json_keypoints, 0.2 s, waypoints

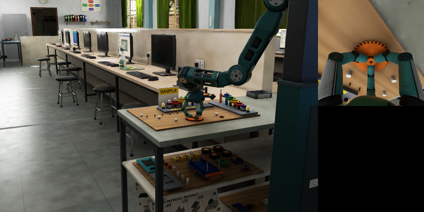R 432 172 785, 0 1 -100, -31 95 0, 18, tips 0 -17 135, 15 8 135, -15 8 136. Base. Camera -959 968 1241, 89 -38 -24, -40 -92 0
{"arm": {"points": [432.2, 171.9, 904.9, 438.2, 154.6, 784.9, 426.7, 190.3, 785.0], "thumb": [0.0, -17.5, 135.3], "index": [14.6, 8.4, 135.4], "middle": [-14.6, 8.4, 135.6]}, "base": [0.0, 0.0, 0.000]}

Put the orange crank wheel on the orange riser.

{"arm": {"points": [432.8, 169.9, 914.9, 436.3, 159.6, 794.8, 429.4, 181.0, 794.9], "thumb": [0.0, -12.7, 132.2], "index": [6.6, 3.4, 130.4], "middle": [-5.6, 3.4, 130.6]}}
